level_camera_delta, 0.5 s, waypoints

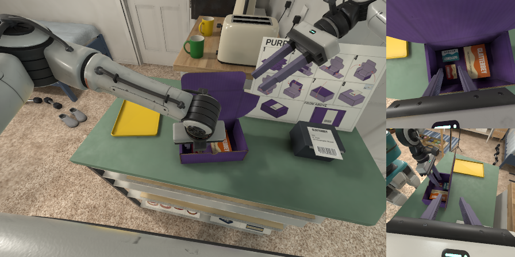R 202 277 402, -70 71 -11, -11 5 99, 55. L 13 458 286, -2 94 33, 100 -1 6, 47. Base. Head 8 52. Camera 501, 0 79 62, 100 0 0

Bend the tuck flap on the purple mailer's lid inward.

R476530492502503501500 L505384518498500500497 B500500500
